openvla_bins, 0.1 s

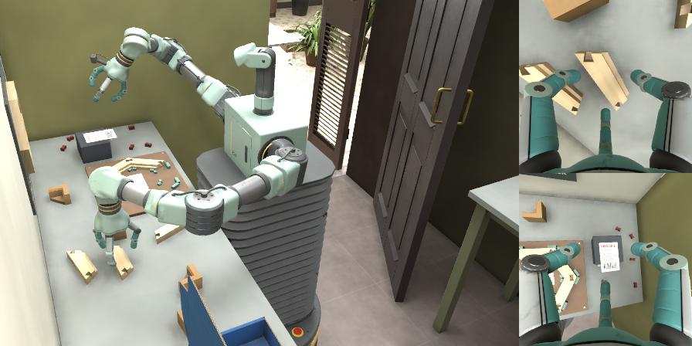R -562 -283 1722, -62 66 41, 5 -50 87, 83, tips 0 -49 147, 43 25 146, -43 24 146. L -408 220 1384, -5 83 55, 84 -26 47, 82, tips 0 49 147, 42 -24 147, -42 -24 147. Base. Camera 1013, 5 -84 -55

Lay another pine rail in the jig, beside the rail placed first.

128 128 128 128 128 128 149 128 128 128 128 128 128 128 128 128 128 133 129 128 128 128 132 128 126 128 126 129 128 130 129 128 128 128 128
